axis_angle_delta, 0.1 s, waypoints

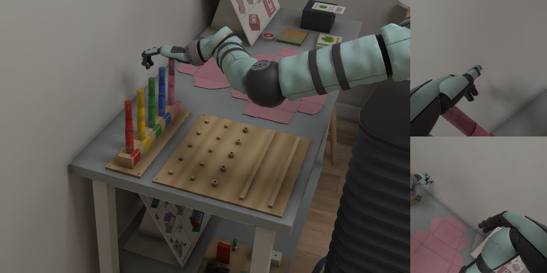R 419 -157 423, 0 0 -100, 100 0 0, 81, tips 13 -10 103, 18 89 104, 3 90 105. L 686 166 111, 45 15 -88, -84 -27 -47, 0, tips 54 -80 67, 19 -68 88, 4 -71 93. Base. Camera -19 1213 765, 39 -73 -56, -87 -50 5

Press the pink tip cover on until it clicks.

right position: 0.0 0.0 0.0; rotation: -0.47 0.70 -0.54 0.1
left position: 0.0 0.0 -1.7; rotation: 0.08 0.14 -0.99 0.7; index: 0.0 0.0 0.0; middle: 0.0 -0.1 0.1
base: 0.0 0.0 0.0
